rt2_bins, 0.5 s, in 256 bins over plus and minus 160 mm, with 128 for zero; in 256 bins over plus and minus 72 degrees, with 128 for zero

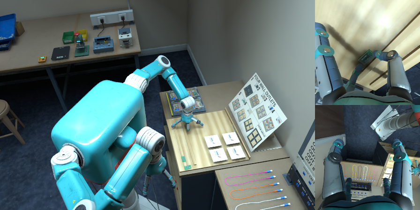R 382 -172 1314, 0 0 -100, 0 100 0, 126, tips 0 -73 123, 72 0 123, 0 72 123, -72 0 123. L 229 482 847, 0 0 -100, 48 -88 0, 38, tips 0 25 123, 97 0 107, 0 -26 123, -97 0 108. Base. Camera 682 -598 2170, -38 62 -69, 88 47 -7

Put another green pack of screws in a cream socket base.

0 128 128 128 128 128 128 0 128 128 128 128 128 128 128 128 128 128 128 128 128 128 128 128 128 128 231 128 121 126 125 128 131 128 138 125 132 128 131 128 128 128
